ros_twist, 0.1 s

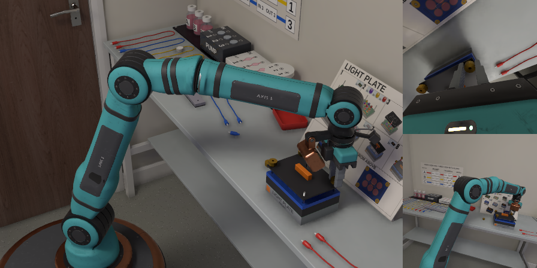R 664 -460 110, 0 0 -100, -16 -99 0, 24. Base. Camera -118 -1504 1110, 30 77 -56, 93 -37 -2

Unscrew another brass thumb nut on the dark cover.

twist: {linear: {x: 0.004, y: 0.001, z: 0.001}, angular: {x: 0.00, y: 0.00, z: 1.99}}
gripper: {position: 0.000}
cmd_vel: {linear: {x: 0.000, y: 0.000}, angular: {z: 0.00}}
